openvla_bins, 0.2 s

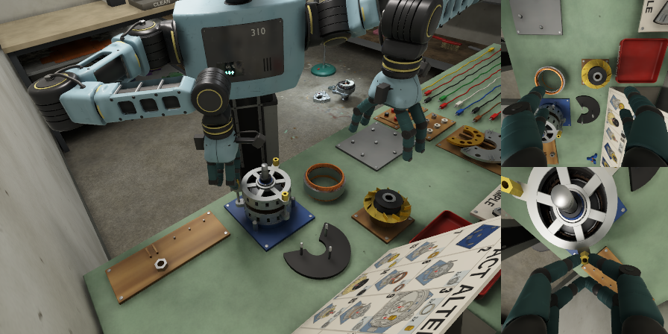R -51 30 725, 8 75 65, -12 66 -74, 6, tips 18 -11 130, 19 12 130, -19 5 127, -19 -4 127. L 266 -62 638, 9 76 65, 59 49 -65, 110, tips 19 63 131, 19 -63 131, -19 -63 131, -19 63 132. Base. Camera 611, -9 -76 -65

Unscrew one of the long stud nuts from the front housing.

130 132 124 120 61 70 0 128 128 128 128 128 128 128 128 128 128 128 128 128 128 128 128 128 128 251 128 128 128 128 128 128 128 128 128 128 128 128 128 128 128
